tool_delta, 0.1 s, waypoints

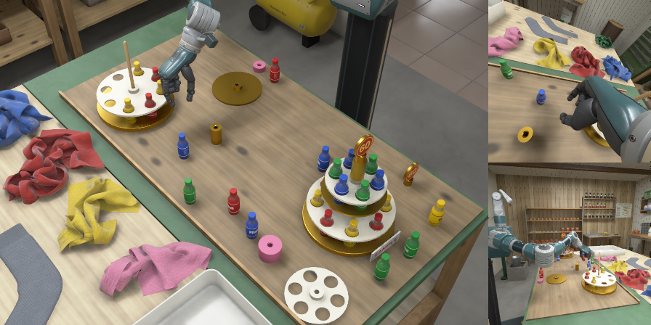R -173 1051 1193, 12 96 -26, -91 1 -40, 18, tips 15 24 124, 15 70 126, 7 43 74, -10 40 66, -21 39 60. Base. Camera 1193, 0 74 67, 100 0 0

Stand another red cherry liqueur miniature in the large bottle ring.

R528499513499499500499t500500500i500500500m500500500r500500500l500500500 B500500500
